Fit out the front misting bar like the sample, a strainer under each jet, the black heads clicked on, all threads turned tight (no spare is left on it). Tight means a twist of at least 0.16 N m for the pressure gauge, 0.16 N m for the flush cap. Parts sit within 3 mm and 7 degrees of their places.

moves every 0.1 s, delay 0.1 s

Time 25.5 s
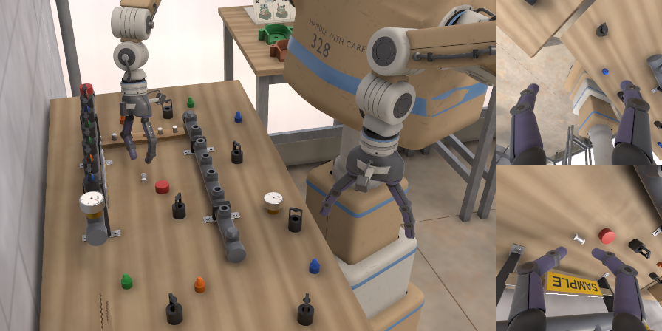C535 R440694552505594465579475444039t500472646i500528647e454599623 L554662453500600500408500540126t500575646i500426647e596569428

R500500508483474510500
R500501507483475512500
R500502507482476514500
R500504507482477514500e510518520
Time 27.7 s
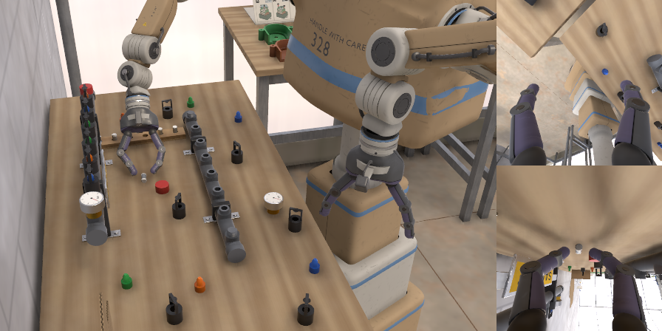C535 R441705551512570430599500517028t500478646i500522647e459614632 L554662453500600500408500540126t500575646i500426647e596569428

Rt500505500i500495500
Rt500505500i500495500
R501499501t500505500i500495500
Rt500505500i500495500
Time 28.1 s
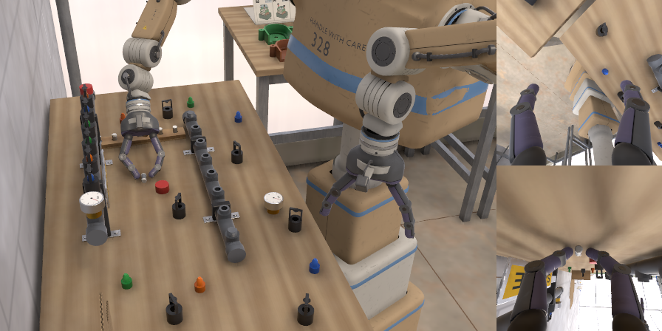C535 R441706550512570430599500517017t500484646i500517647e459615631 L554662453500600500408500540126t500575646i500426647e596569428

Rt500505500i500495500
Rt500506500i500495500
Rt500506500i500495500
Rt500502499i500498499
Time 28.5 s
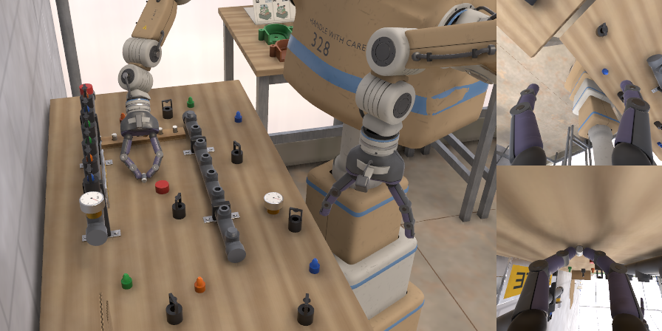C535 R441706551512570430599500517009t500488647i500513647e459615632 L554662453500600500408500540126t500575646i500426647e596569428

R502498500t500505497i500492496
R502491500t500509495i500486493
R501480500i500486494
R503465499501501498500t500505498i500492497
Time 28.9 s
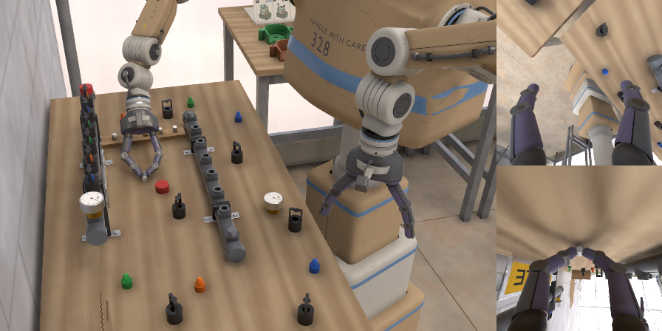C535 R441702551512570430599500517006t500489646i500512646e459612633 L554662453500600500408500540126t500575646i500426647e596569428

R506456496503503494500t500504499i500494498
R513457490508509485500t500504498i500493497
R521465485513514476500t500506497i500491496
R524477483515517473500t500507497i500489496e489485478
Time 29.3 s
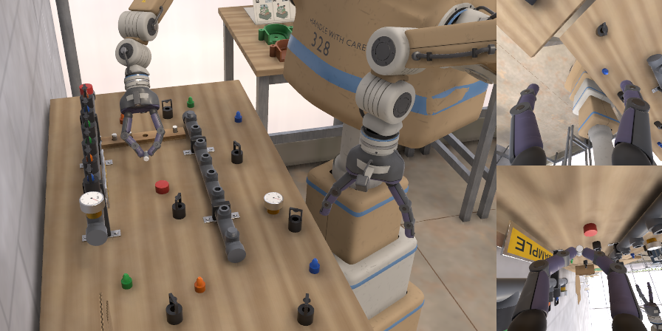C535 R446686547518575436598479503007t500488646i500512646e459605635 L554662453500600500408500540126t500575646i500426647e596569428

R525486481517519472500t500508497i500488495
R525493482519519473500t500509496i500486494
R525497483519519474500t500510496i500485494
R526498482520520475500
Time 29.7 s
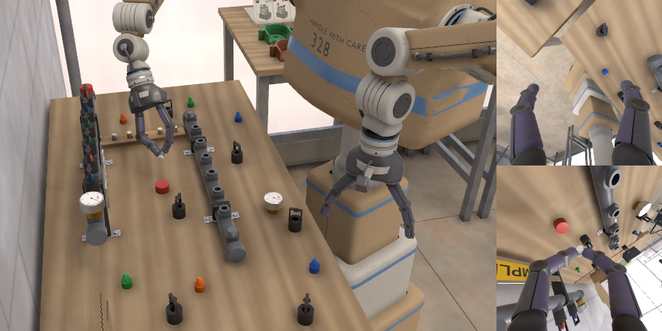C535 R457683540533580449578447467006t500489646i500511646e454602623 L554662453500600500408500540126t500575646i500426647e596569428

R526498482521520476500
R525498483522519478500
R525499483523520479500
R525499483525520480500
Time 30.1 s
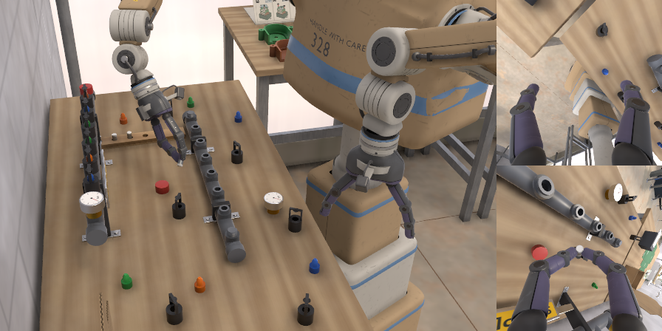C535 R468683533547580464543443430005t500489646i500511646e452603607 L554662453500600500408500540126t500575646i500426647e596569428

R524499483525519481500
R525499482526520482500
R524499483526519483500
R524499484526518485500
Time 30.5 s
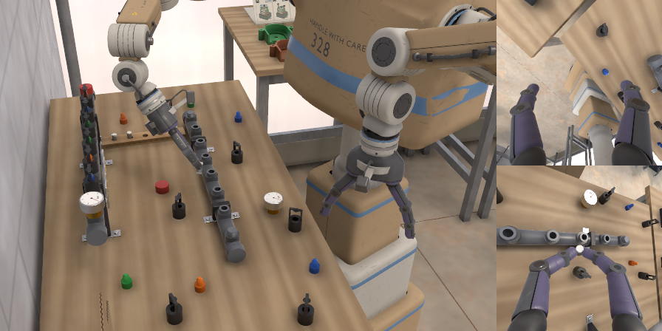C535 R478683525561576479506469405005t500489646i500511646e454606589 L554662453500600500408500540126t500575646i500426647e596569428

R522499486525516487500
R517499490519512491500
R512499494513508494500
R506499498t500509496i500488494
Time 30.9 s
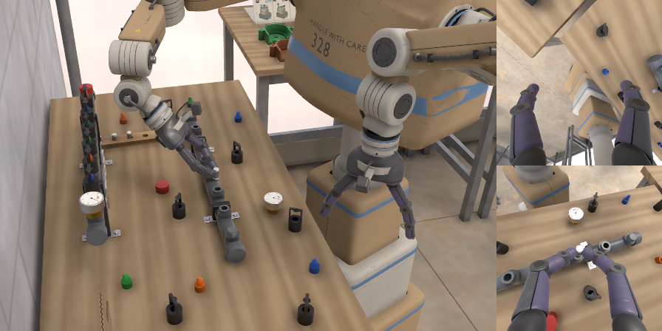C535 R485683520569572488485498401005t500489646i500511646e458609576 L555662453500600500408500540126t500575646i500426647e596569428

Rt500505498i500492497
R501499502500500500500t500504499i500494498
hold
R501500502
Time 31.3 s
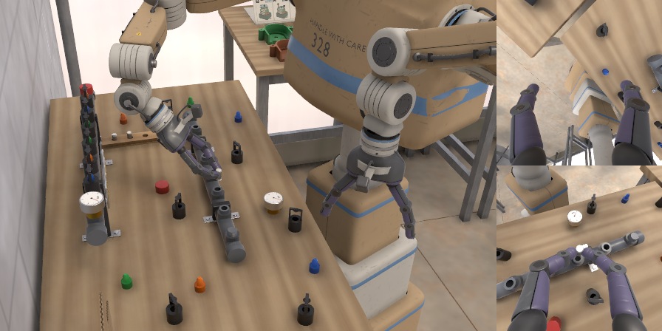C535 R486683520569571489484500401007t500488646i500512646e459609575 L555662453500600500408500540126t500575646i500426647e596569428

R500506503t500505498
R498512504
R499512503
R500509502
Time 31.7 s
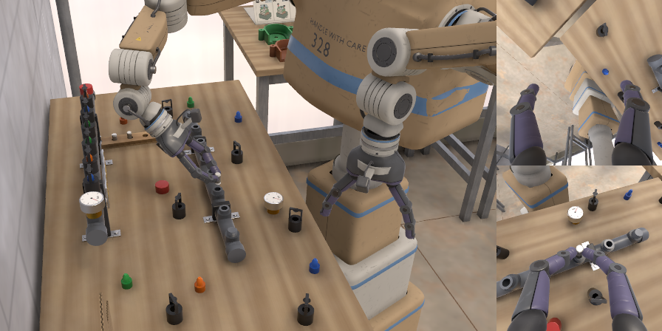C535 R485687521569571489484500401007t500489646i500512647e460611574 L554662453500600500408500540126t500575646i500426647e596569428

R501507501
R501506501
R501508502
R502509502e503503496
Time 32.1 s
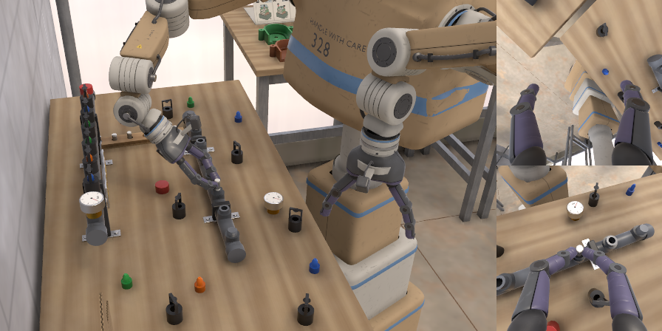C535 R485691521569571489484500401007t500489646i500512647e461613573 L555662453500600500408500540126t500575646i500426647e596569428

hold
hold
R501500502t500506498i500492497
Rt500507497i500490496
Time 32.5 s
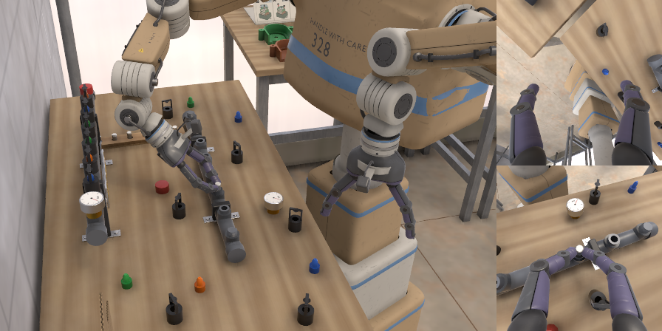C535 R485692520569571489484500401006t500488646i500511646e461613572 L555662453500600500408500540126t500575646i500426647e596569428

Rt500506498i500492497
Rt500502499i500497499
Rt500499500i500501500
Rt500497500i500504500
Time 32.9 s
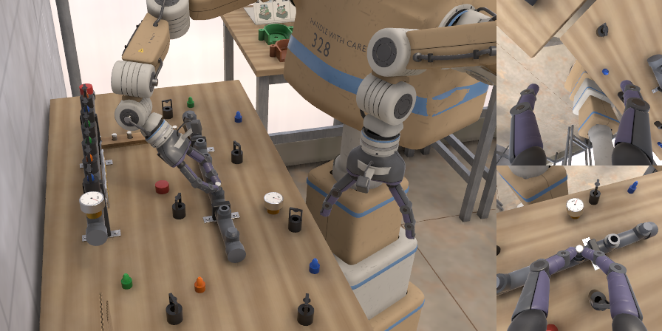C535 R485692520569571489484500401007t500487646i500511646e461613572 L555662453500600500408500540126t500575646i500426647e596569428

Rt500495500i500506500
Rt500488499i500514500
Ri500510501
Rt500493500
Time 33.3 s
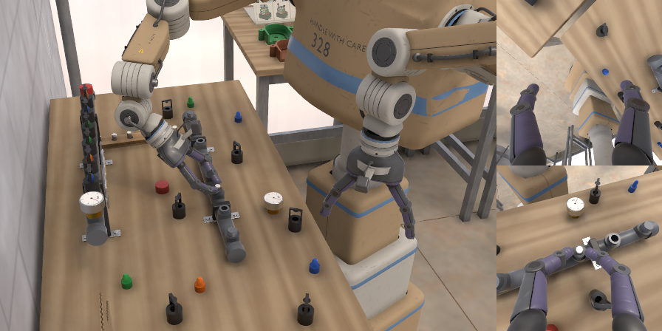C535 R485693521569571489484500401028t500477646i500521646e461613572 L554662453500600500408500540126t500575646i500426647e596569428

hold
hold
R501497502t500501500
R500490503
R496483507500500502500
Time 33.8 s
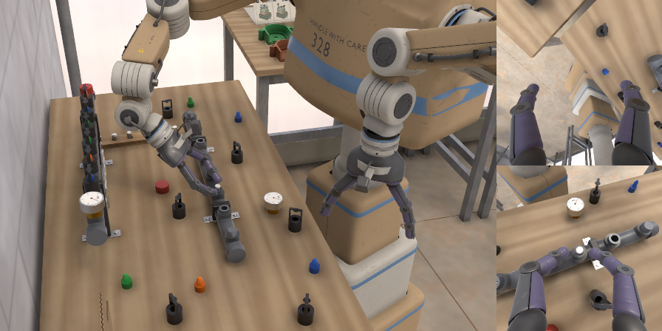C535 R485692521569571489484500401031t500476646i500523647e460612573 L555662453500600500408500540126t500575646i500426647e596569428

R485485521499498507500
R473492536498495511500
R465496547497494514500
R462498550498493516500
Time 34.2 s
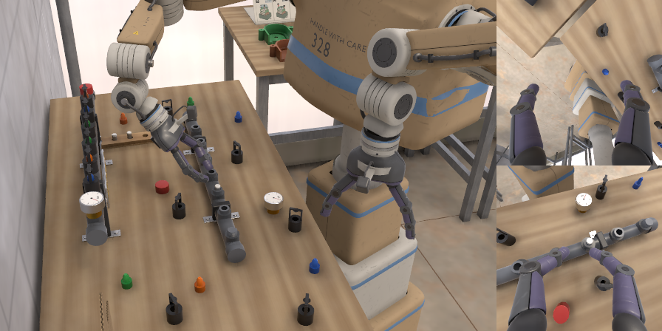C535 R476688531561579490489496401031t500476646i500523647e454606587 L555662453500600500408500540126t500575646i500426647e596569428

R462498550498492516500e494480536
R462498549499492516500e495480533
R462498548500493516500e497483532
R462498549500492516500
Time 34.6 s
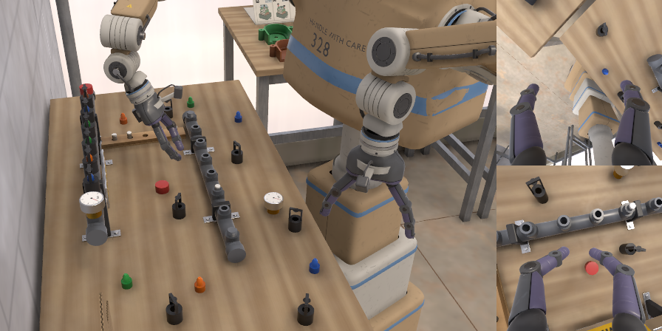C535 R458688553541591493501492400031t500476646i500523647e452598604 L554662453500600500408500540126t500575646i500426647e596569428

R463498548500492515500
R462498549501492516500
R462498549501492516500
R464500547502492515500
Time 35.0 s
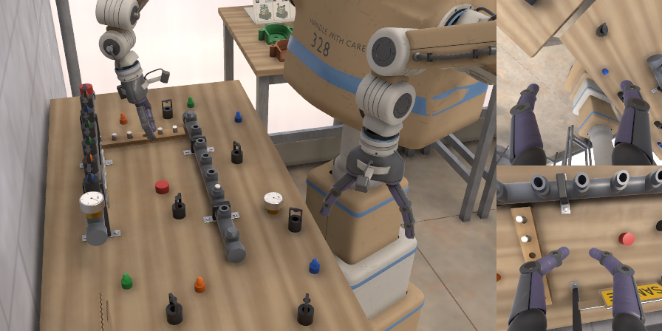C535 R441687574520598496514493401031t500476646i500523647e454594619 L554662453500600500408500540126t500575646i500426647e596569428

R466506543502492514500
R472513535502494512500
R484517521502497508500
R495517508501499504500
